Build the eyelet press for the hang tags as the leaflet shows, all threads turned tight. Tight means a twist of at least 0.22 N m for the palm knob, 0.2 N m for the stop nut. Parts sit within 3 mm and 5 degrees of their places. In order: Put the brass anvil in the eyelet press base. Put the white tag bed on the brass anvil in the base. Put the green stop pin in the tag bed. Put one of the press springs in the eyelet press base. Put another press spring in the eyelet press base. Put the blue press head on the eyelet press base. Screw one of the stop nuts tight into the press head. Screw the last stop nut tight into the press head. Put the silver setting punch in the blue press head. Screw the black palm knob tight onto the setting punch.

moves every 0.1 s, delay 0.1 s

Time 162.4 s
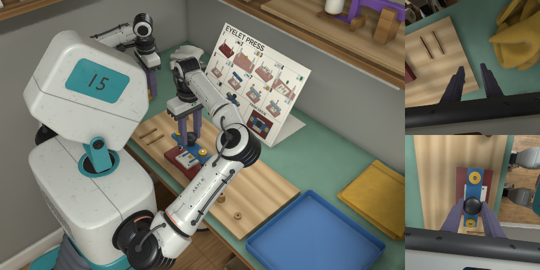C544 R489728481500600501415501447039e519666412 L452731547501600500453500588037e383691537

R500500500500552501500
R500500500500552501500
R500500500500552501500e489487496
R500500500500552501500
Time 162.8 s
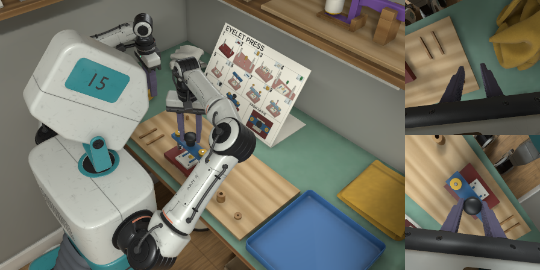C544 R489728481501600500403501523039e515660411 L452731547500600500453500588037e382691537

R500500500500552501500
R500500500500552501500
R500500500501552501500e485486495
R501500500501552500500
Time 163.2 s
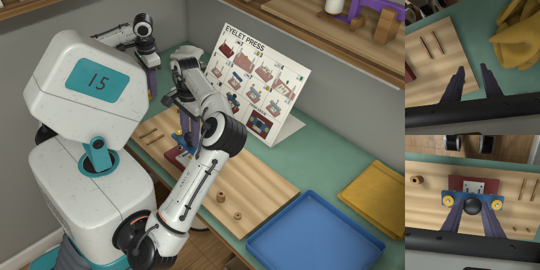C544 R489728481500600499447501585039e509655409 L452731547500600500453500588037e382691537

R501500500501552500500
R501500500501552500500
R501500500501552500500
R501500500500552499500
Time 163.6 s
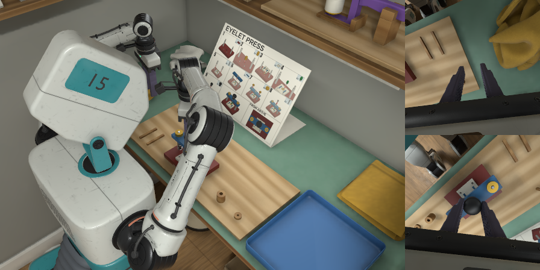C544 R489729481500600500523500597039e502649408 L452731547501600500453500588037e382691537

R501500500500540499500
R501500500500519499500
R501500500500505499500
hold
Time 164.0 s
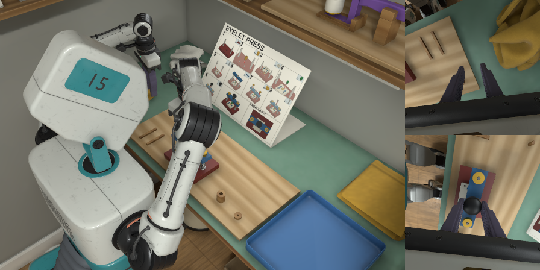C544 R489729481499600500571500570039e496646408 L452731547501600500453500588037e382691537

hold
R501500500500500499510
hold
hold
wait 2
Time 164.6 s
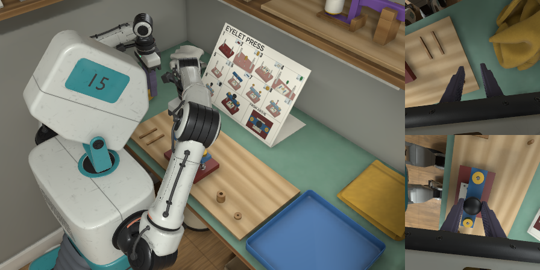C544 R489729481500600500572500570049e496646408 L452731547501600500453500588037e382691537

hold
R499500500500488500500
R499500500500467500500
R500501500500453500500e517508500
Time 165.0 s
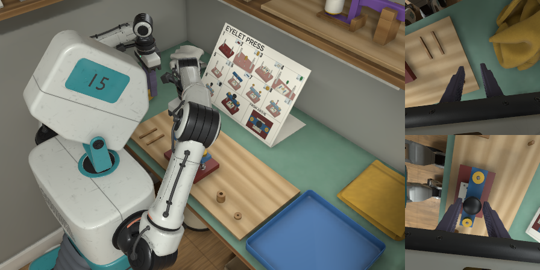C544 R489729481500600500567500574049e497646408 L452731547501600500453500588037e382691537

R500501500500449500500
R500500500500448500500
R500500500500448500500
R500500500500448500500
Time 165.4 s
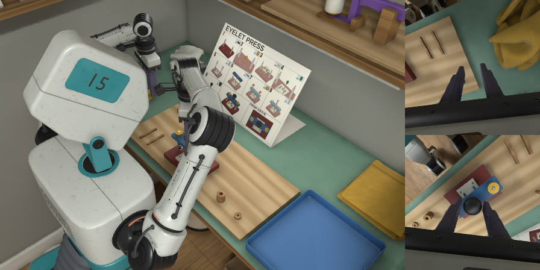C544 R489729481501600500499500600049e504651408 L452731547501600500453500588037e382691537

R500500500500448500500e514511502
R500500500500448500500
R500500500500448500500
R500501500500448500500
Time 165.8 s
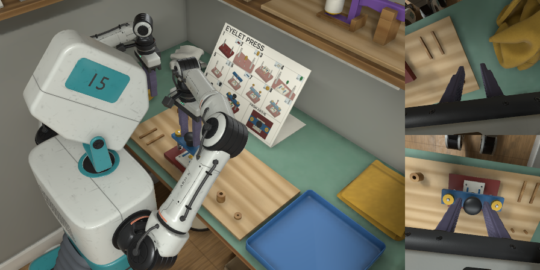C544 R489729481501600500428500570049e511656409 L452731547501600500453500588037e382691537

R500500500500448500500
R500500500500448500500e509512503
R500500500500448500500
R500500500500448500500
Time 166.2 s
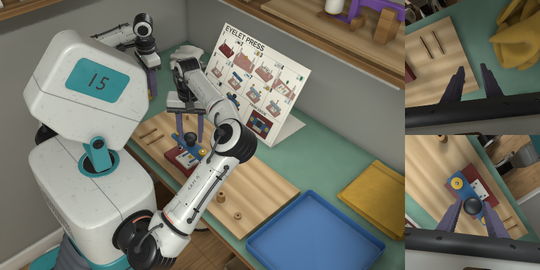C544 R489729481500600500400500499049e516662411 L452731547500600500453500588037e382691537

R500500500500448500500
R500500500500448500500
R500500500500448500500e505510504
R500501500500448500500
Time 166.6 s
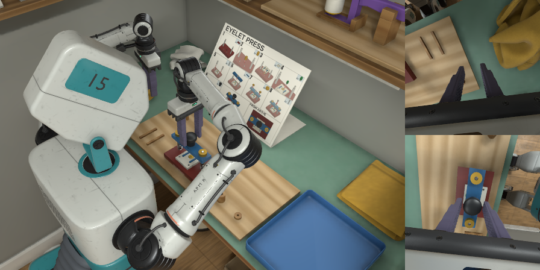C544 R489729481500600501430500428049e520668413 L452731547501600500453500588037e382691537

R500500500500448500500
R500500500500448500500
R500500500500448500500
R500501499500448499500e502508504
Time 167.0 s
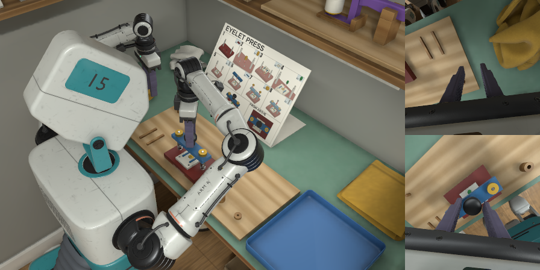C544 R489729481500600501501501400049e523673414 L452731547501600500453500588037e382691537

R500501500500448499500
R499500500500460500500
R500500500500481500500
hold
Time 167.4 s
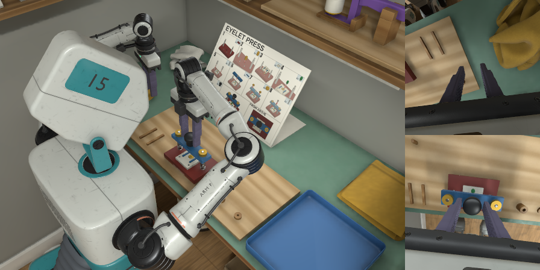C544 R489729481500600501567501426049e524677416 L452731547501600500453500588037e382691537

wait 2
R500500500500500500460
R500500500500500500460
R500500500500500500460
hold
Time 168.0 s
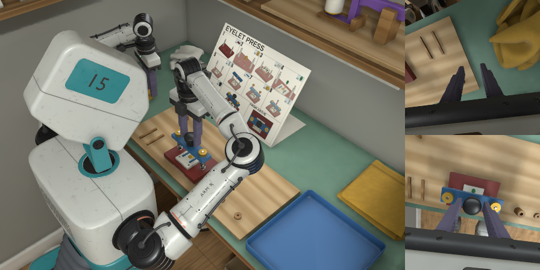C544 R489729481500600501570500429049e524677416 L452731547501600500453500588037e383691537

R501500500499500500490
R501500500499500500490
R501500500500512500490
R501500500500533499500
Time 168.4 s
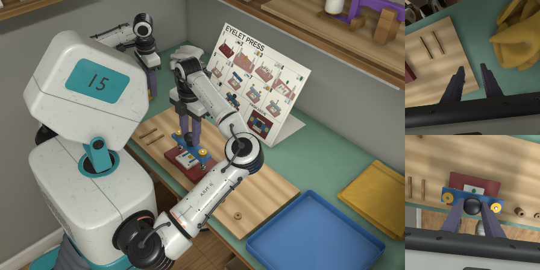C544 R489729481499600500570501429040e524677416 L452731547501600500453500588037e383691537

R501500500500547500500
R501500500499552500500e495487496
R501500500499553500500
R501500500499553500500
